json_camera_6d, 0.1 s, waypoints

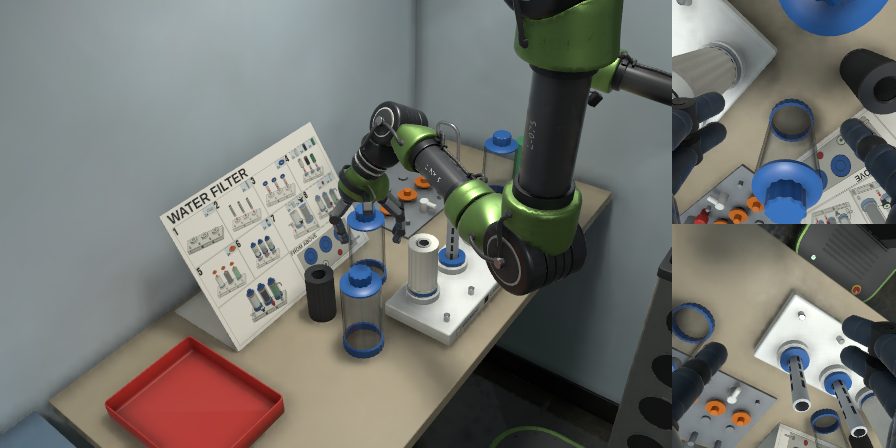R 429 -147 1370, 6 82 57, -1 57 -82, 79, tips 0 -49 146, 12 47 147, -12 47 147. L 64 20 1269, 13 78 61, -99 9 10, 79, tips 0 49 145, 12 -48 147, -12 -48 146. Base. Camera 1774, -6 -80 -60
{"right": {"position": [0.429, -0.147, 1.370], "rotation": [0.998, -0.043, -0.041, -0.010, 0.571, -0.821], "gripper": 0.079, "thumb": [0.000, -0.049, 0.146], "index": [0.012, 0.047, 0.147], "middle": [-0.012, 0.047, 0.147]}, "left": {"position": [0.064, 0.020, 1.269], "rotation": [-0.028, 0.613, -0.789, -0.991, 0.087, 0.104], "gripper": 0.079, "thumb": [0.000, 0.049, 0.145], "index": [0.012, -0.048, 0.147], "middle": [-0.012, -0.048, 0.146]}, "base": [0.000, 0.000, 0.000]}

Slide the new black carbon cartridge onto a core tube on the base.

{"right": {"position": [0.429, -0.147, 1.369], "rotation": [0.998, -0.043, -0.042, -0.010, 0.572, -0.820], "gripper": 0.080, "thumb": [0.000, -0.049, 0.145], "index": [0.012, 0.048, 0.147], "middle": [-0.012, 0.048, 0.147]}, "left": {"position": [-0.007, 0.052, 1.287], "rotation": [0.127, 0.592, -0.796, -0.986, 0.162, -0.037], "gripper": 0.079, "thumb": [0.000, 0.049, 0.145], "index": [0.012, -0.049, 0.146], "middle": [-0.012, -0.048, 0.146]}, "base": [0.001, 0.000, 0.000]}
